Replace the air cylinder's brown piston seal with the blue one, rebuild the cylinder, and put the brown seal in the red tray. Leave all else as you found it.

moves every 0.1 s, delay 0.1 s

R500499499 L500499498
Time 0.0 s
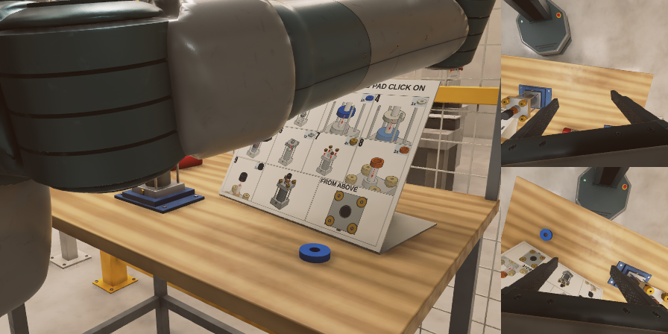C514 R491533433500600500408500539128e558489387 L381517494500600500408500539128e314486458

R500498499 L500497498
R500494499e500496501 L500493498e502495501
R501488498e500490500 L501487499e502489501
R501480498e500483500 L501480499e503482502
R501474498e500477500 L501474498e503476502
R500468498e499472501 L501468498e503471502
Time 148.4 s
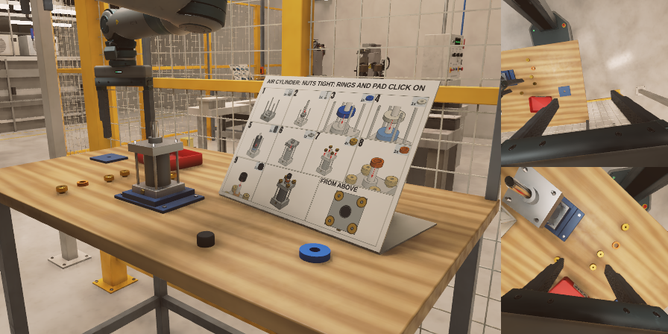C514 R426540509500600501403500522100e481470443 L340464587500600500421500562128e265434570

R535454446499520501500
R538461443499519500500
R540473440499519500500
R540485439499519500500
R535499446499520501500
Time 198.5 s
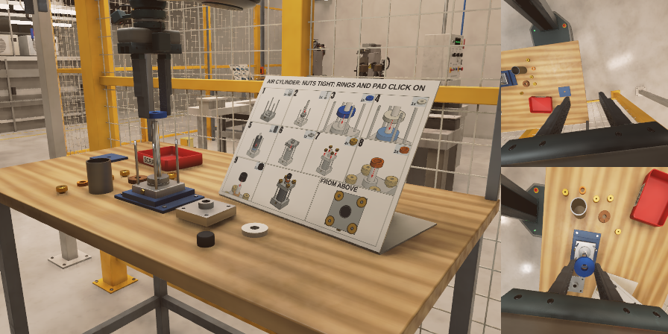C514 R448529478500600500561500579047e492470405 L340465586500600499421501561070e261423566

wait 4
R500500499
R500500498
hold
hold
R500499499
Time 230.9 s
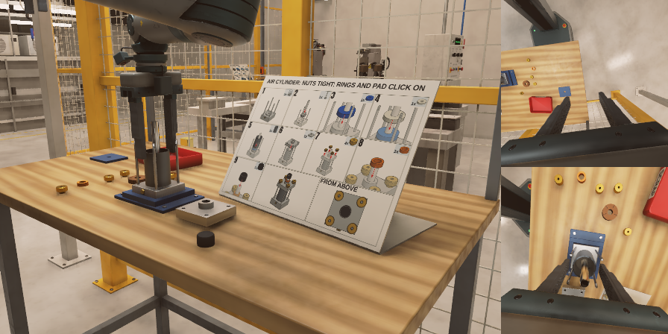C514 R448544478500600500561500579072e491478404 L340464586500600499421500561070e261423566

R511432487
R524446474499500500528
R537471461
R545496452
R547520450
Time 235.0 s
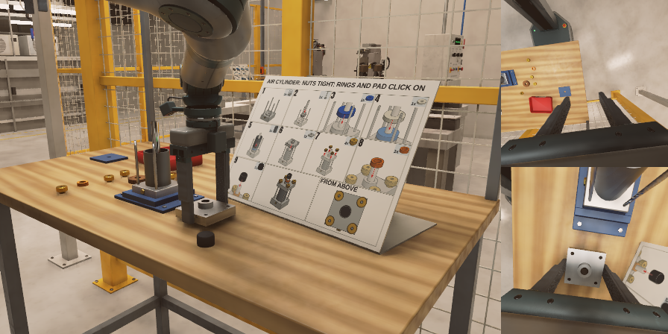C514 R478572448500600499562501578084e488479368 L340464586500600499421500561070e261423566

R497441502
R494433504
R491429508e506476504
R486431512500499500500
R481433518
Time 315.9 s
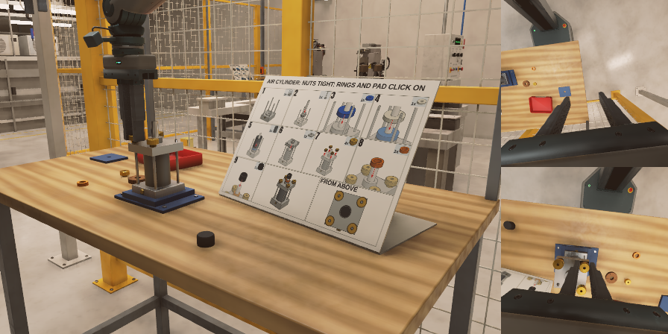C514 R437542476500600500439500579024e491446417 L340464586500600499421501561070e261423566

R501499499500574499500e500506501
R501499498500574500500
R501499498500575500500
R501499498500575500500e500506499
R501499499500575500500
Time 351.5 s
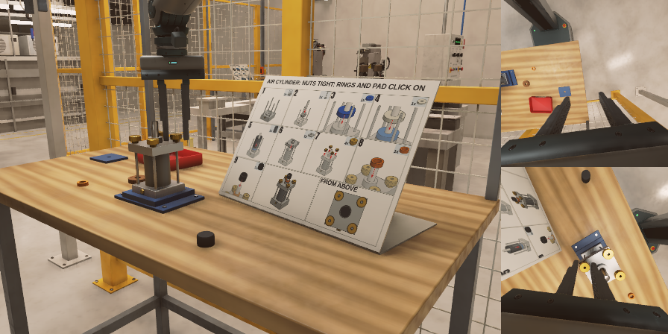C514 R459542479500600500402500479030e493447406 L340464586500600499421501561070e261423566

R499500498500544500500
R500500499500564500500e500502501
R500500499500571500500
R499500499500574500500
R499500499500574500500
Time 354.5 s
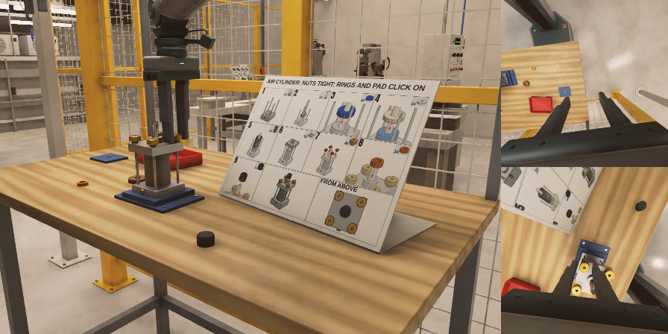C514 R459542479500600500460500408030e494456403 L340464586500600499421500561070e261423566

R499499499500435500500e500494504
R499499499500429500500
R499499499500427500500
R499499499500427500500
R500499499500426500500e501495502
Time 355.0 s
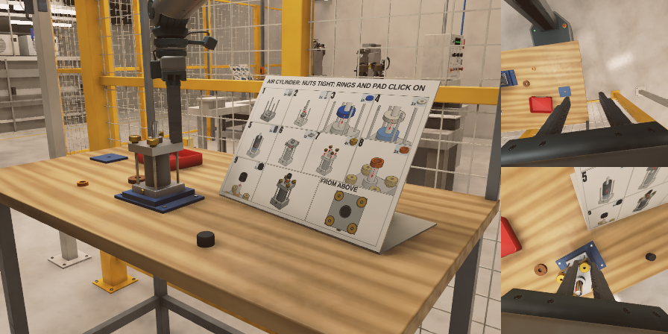C514 R459542479500600499543499410030e494454404 L340464586500600499421501561070e261423566

R500499499500426500500
R500499499500426501500
R499499499500427501500e500497501
R499499499500427501500
R500499499500427500500e500494502
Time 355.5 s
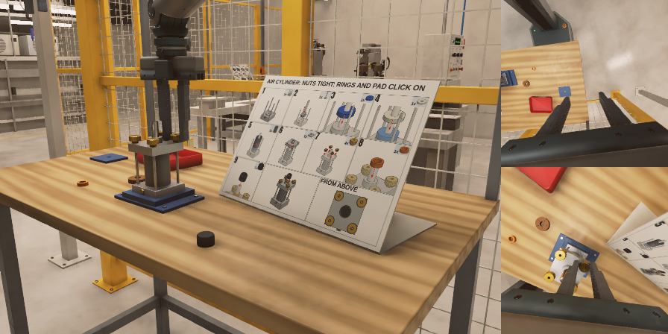C514 R459542479500600500599500486030e494452404 L340464586500600499421501561070e261423566

R500499499500427500500
R500499499500426500500
R499499499500426500500e500495502
R499499499500426500500
R499499499500427501500
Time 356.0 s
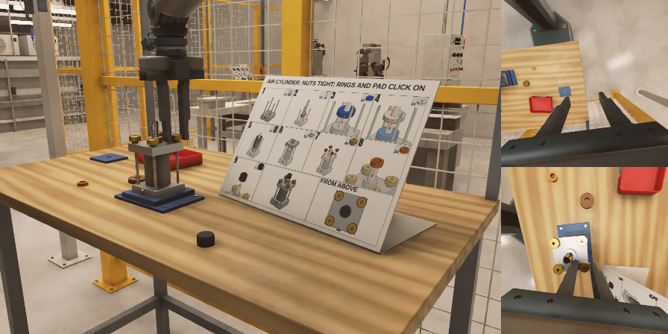C514 R459542479500600500566500575030e494451405 L340464586500600499421500561070e261423566

R500500499500427501500e499496504
R500500499500427500500
R500499499500426500500
R499498499500426500500
R499499499500426500500e499496505
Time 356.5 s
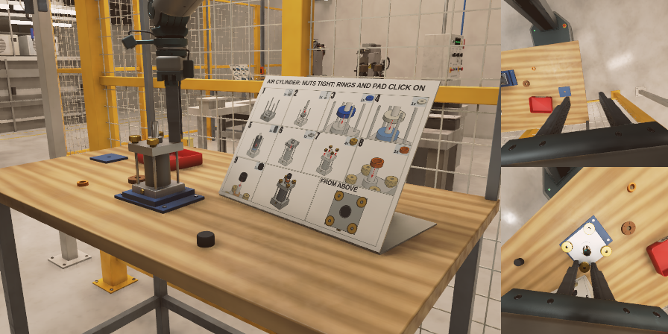C514 R459542479500600500474500597030e494449405 L340464586500600499421501561070e261423566

R500500499500427500500
R500500499500427500500
R500499499500427500500
R500499499500427500500e499495505
R500499499500430500500
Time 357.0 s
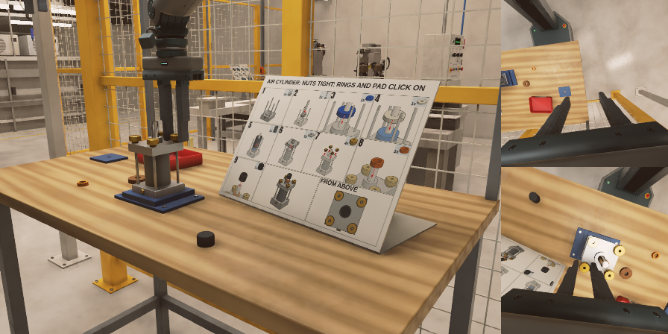C514 R459542479500600500405500532030e493448405 L340464586500600499421501561070e261423566

R499499499500448500500
hold
hold
hold
R500499499500499500500
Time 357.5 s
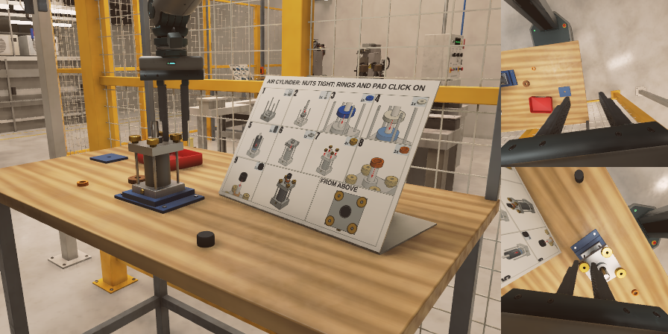C514 R459542479500600500401500487030e493447406 L340464586500600499421501561070e261423566

hold
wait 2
R500499499500522500470
R500500499500544500500
R500500498500563500500e500503500
R499500498500570500500
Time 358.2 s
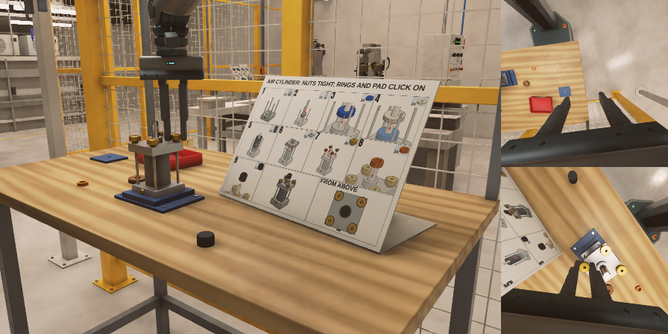C514 R459542479500600500401500512023e493448405 L340464586500600499421501561070e261423566

R499500498500572500500
R499500498500573500500
R499500499500574500500e500503502
R499500499500574500500
R499500499500574500500
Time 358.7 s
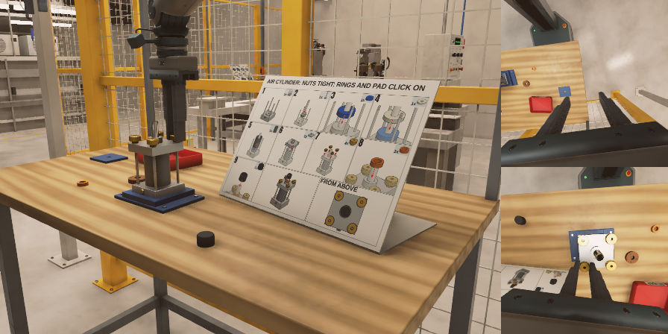C514 R459542479500600500454500589023e494449405 L340464586500600499421501561070e261423566

R499500499500573500500
R499500499500573500500e500503501
R499500499500573500500
R499500499500573500500
R499500499500574500500
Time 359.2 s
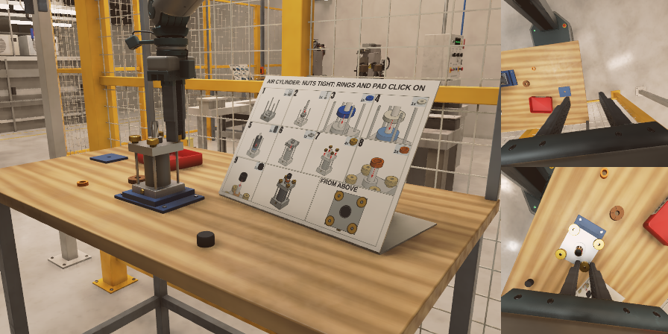C514 R459542479500600500548500588023e494450404 L340464586500600499421501561070e261423566

R499500499500574500500e500506501
R499500499500574500500
R499500499500573500500e500504502
R499500499500573500500
R499500499500574500500e501504502
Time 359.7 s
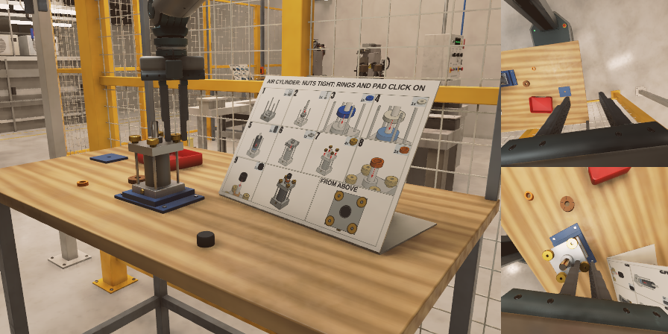C514 R459542479500600500600500499023e494452404 L340464586500600499421500561070e261423566

R500500499500575500500
R500500499500575500500
R500500499500575500500e500503502
R500500499500575500500
R500500499500575500500
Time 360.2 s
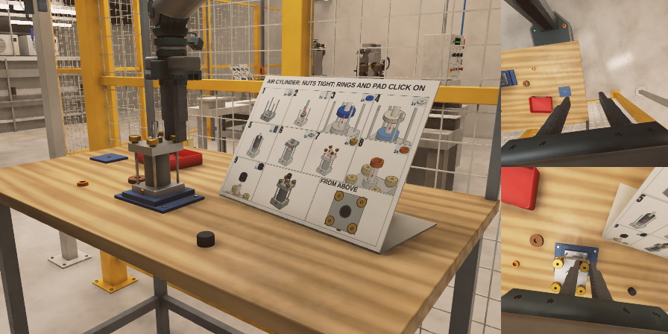C514 R459542479500600500562500422024e494454404 L340464586500600499421501561070e261423566

R500500499500574500500
R500499499500575500500e499505503
R500499499500575500500
R499499499500571500500
R499499499500553500500
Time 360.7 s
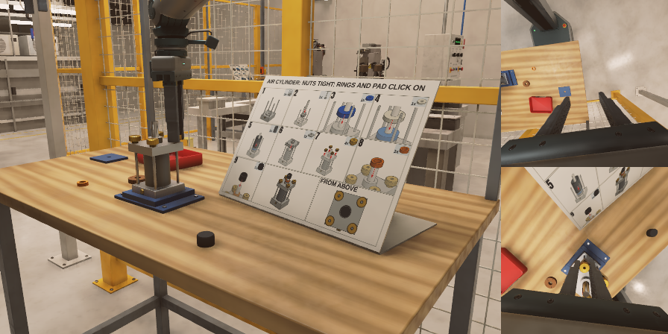C514 R459542479500600500470500405024e494456403 L340464586500600499421500561070e261423566

hold
hold
R500500499500505500500
hold
hold
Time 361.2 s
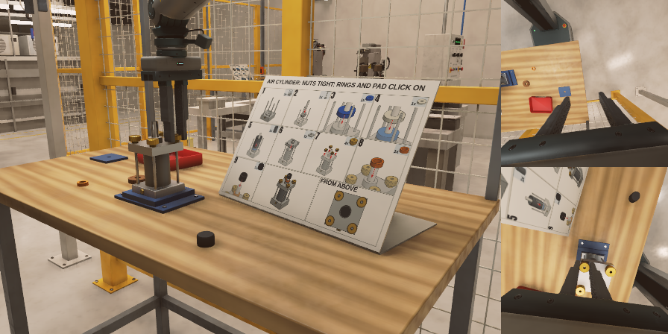C514 R459542479500600500437500422023e494457403 L340464586500600499421501561070e261423566

R500500499500501500514
R500500499500500500508
R499498499
R499490499
R499481499500496500500
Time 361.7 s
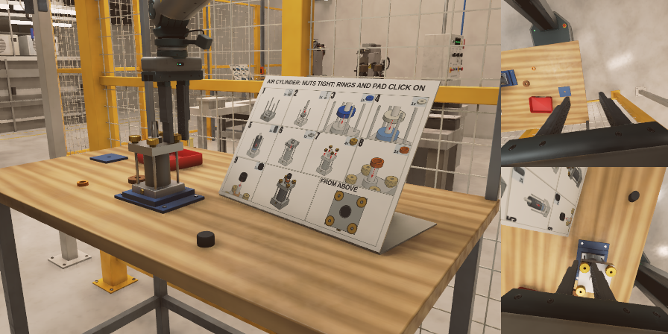C514 R459542479500600500437500422031e494456403 L340464586500600499421501561070e261423566

R499474499500480500500e501485500
R499472498500461500500e500482501 Le504500501
R498473497500445500500e500482500
R497474496500438500500e500485499 Le504504502
R495475494500436500500e500486497
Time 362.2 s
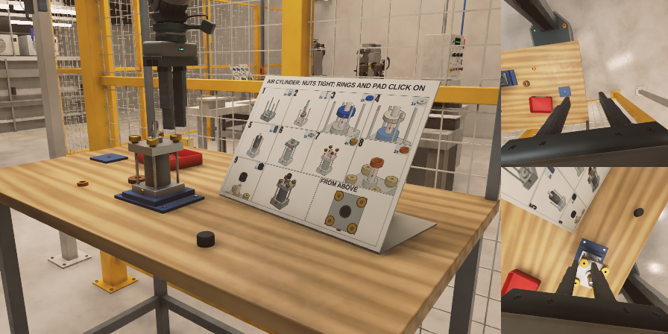C514 R459533478500600500472500404031e494450402 L340464586500600499421500561070e261423566

R494476492500435500500
R492478489500435500500
R490480487500435500500
R487486484500435500500e500495493
R486493482500435500500e500496492
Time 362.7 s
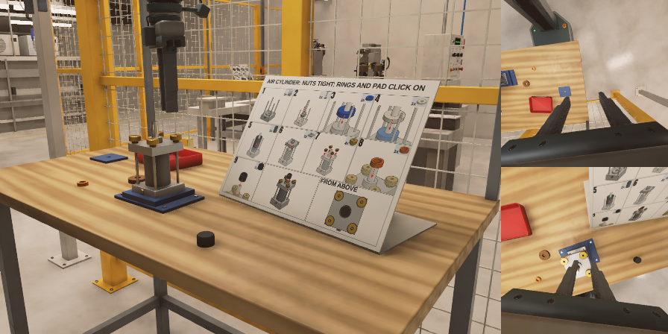C514 R456525475500600500556500417031e494447399 L340464586500600499421500561070e261424566

R485501482500435500500e500499493
R486509483500435500500e500504495
R488515485500435500500e500508497
R490519487500435501500e500510498
R492522490500435501500
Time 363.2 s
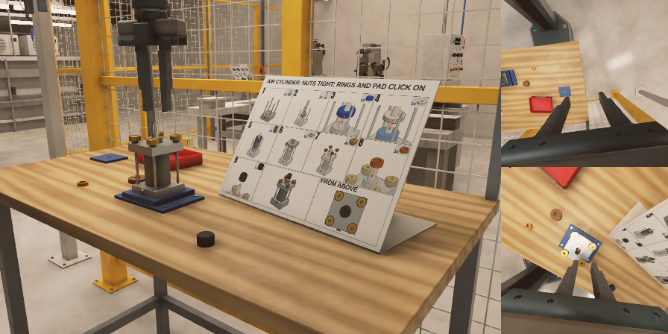C514 R451527469501600500599499490031e494448396 L340464586500600499421501561070e261424566

R494523492500435500500
R496523495500435500500
R498521496500438500500e499508505
R499515498500454500500e500505503
R499508499500473500500
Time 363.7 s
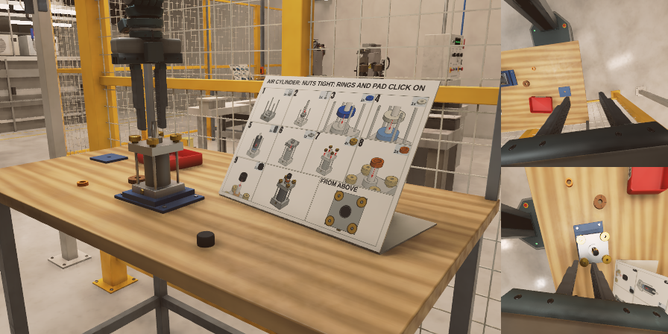C514 R449536467500600500573500569031e494452397 L340464586500600499421500561070e261423566

R499502499
hold
hold
hold
R500506499
R499511499
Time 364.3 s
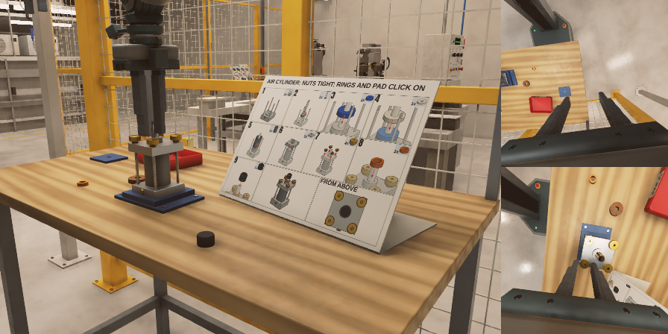C514 R449537467500600500561500579031e494452397 L340464586500600499421501561070e261424566

R499515499
R499513499
R499509499
hold
hold
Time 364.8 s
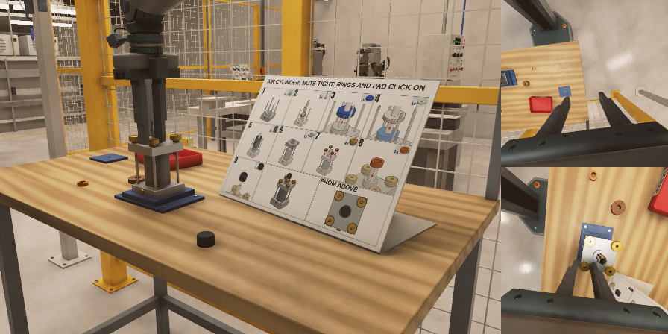C514 R449542467500600500561500579031e494455397 L340464586500600499421500561070e261424566

hold
R500500499500500500469
hold
hold
hold
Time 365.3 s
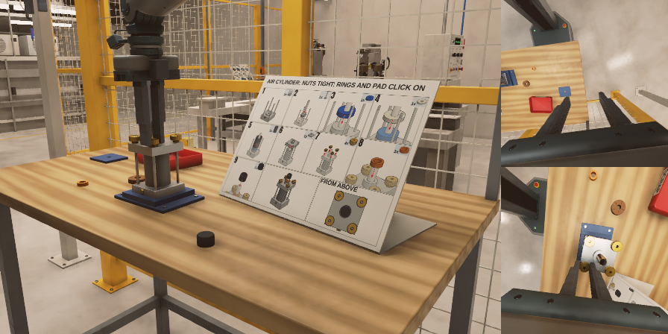C514 R449542467500600500561500579023e494455397 L340464586500600499421501561070e261424566

R500500499500504500500
R500500499500523500500
R500500499500545500500e500502501
R500500499500564500500
R499500499500573500500
R499500499500576500500
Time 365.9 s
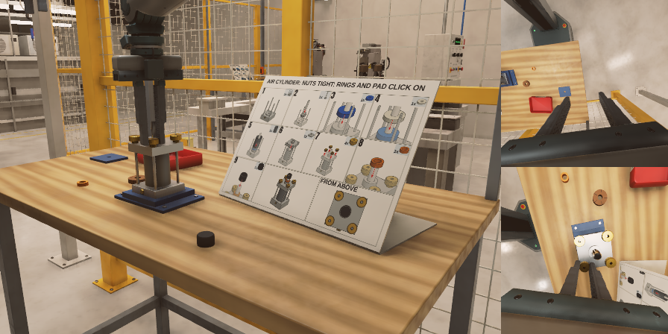C514 R449542467500600500594500535023e494456397 L340464586500600499421501561070e261423566

R499500499500577500500e500507499
R499500498500578500500
R499500498500579499500
R499500499500579499500e500506501
R499499499500579499500
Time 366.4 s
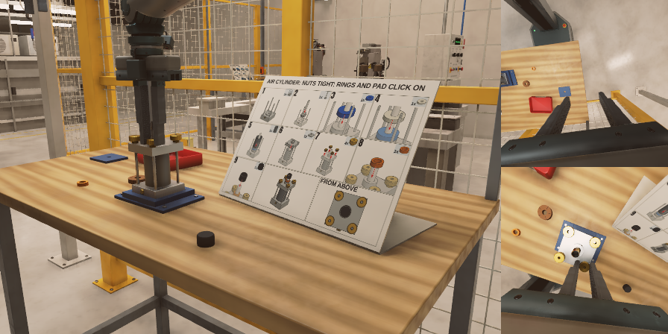C514 R449542467500600500572500431024e494459396 L340464586500600499421500561070e261424566

R500499499500578500500
R500499499500579500500e500507498
R500499499500578500500
R500500499500574500500
R499500499500556500500e500504500
